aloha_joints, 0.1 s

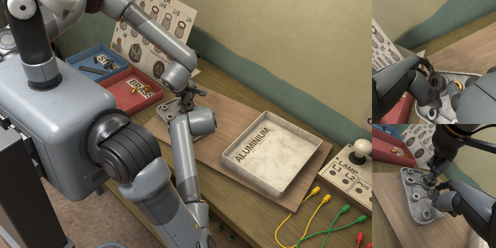R joints 0 36 -35 129 19 -60 19, 469 -82 40, 11 14 -98, 84 52 16, 0, tips 36 77 95, 29 109 121, 6 40 65, -13 37 59. L joints 96 33 -104 94 -116 74 -65, 523 11 55, -4 0 -100, -90 -44 3, 27, tips 16 -17 109, 27 -76 109, 6 -45 64, -13 -42 57. Torso joints 765. Camera -231 -613 969, 54 44 -72, 65 -76 2
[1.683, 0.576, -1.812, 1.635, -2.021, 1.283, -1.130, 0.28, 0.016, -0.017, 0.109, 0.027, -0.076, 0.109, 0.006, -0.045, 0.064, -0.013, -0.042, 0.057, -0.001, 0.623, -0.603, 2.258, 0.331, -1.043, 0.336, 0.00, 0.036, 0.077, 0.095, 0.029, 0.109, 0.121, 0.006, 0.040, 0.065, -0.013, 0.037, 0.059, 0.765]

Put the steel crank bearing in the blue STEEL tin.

[1.693, 0.588, -1.805, 1.640, -2.009, 1.288, -1.143, 0.12, 0.020, -0.037, 0.102, 0.025, -0.057, 0.101, 0.006, -0.045, 0.063, -0.013, -0.042, 0.057, 0.017, 0.621, -0.613, 2.238, 0.343, -1.075, 0.338, 0.00, 0.036, 0.077, 0.095, 0.028, 0.097, 0.124, 0.006, 0.040, 0.065, -0.013, 0.037, 0.059, 0.764]
